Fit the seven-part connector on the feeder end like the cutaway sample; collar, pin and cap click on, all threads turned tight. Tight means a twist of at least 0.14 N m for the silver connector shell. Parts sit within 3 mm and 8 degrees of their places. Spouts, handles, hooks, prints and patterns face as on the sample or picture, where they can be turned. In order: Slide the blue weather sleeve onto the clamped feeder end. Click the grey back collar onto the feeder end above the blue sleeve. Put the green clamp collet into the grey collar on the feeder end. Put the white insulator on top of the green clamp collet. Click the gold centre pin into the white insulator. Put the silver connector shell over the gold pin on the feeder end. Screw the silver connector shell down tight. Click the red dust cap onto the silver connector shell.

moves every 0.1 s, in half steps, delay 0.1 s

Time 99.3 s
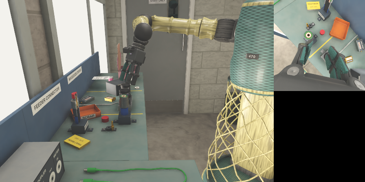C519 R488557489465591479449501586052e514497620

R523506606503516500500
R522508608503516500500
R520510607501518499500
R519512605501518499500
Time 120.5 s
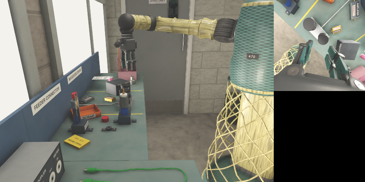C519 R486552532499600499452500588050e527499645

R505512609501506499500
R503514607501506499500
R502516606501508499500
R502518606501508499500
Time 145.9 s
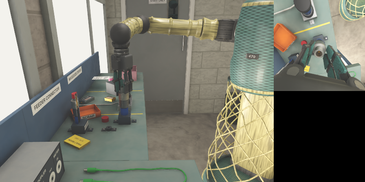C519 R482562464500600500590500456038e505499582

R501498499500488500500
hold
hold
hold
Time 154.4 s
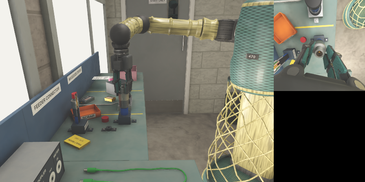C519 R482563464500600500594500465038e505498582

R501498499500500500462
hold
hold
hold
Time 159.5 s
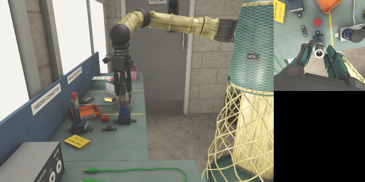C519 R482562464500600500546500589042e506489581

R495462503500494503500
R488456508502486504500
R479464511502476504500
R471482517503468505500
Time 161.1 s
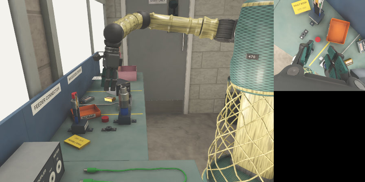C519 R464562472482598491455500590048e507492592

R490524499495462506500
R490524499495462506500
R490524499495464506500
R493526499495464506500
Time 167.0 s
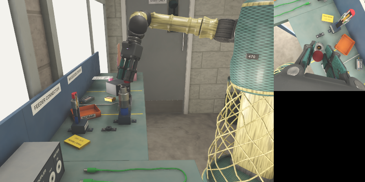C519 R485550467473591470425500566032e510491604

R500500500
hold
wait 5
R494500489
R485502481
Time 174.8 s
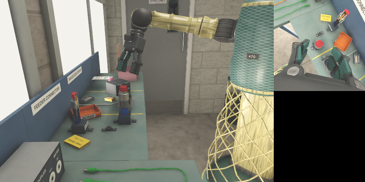C519 R488543471472591471428500570070e511488607

done
